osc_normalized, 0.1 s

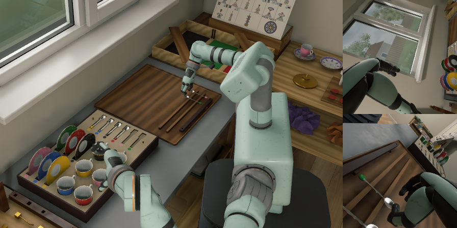R 321 -599 44, 0 0 -100, 41 91 0, 11, tips 14 23 91, 15 56 92, 5 36 63. L 471 309 451, 59 -26 -77, -30 81 -50, 81, tips 13 10 103, 18 -89 104, 3 -90 105. Camera 241 1026 1259, 7 -77 -64, -99 -15 7

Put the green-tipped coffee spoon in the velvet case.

[0.001, 0.002, -0.026, 0.000, 0.000, 0.000, 0.72, 0.000, 0.000, 0.000, 0.000, 0.000, 0.000, 0.000, 0.000, 0.000, 0.000, 0.000, 0.000, 0.000, 0.000, 0.000, -1.00, 0.000, 0.000, 0.000, 0.000, 0.000, 0.000, 0.000, 0.000, 0.000]
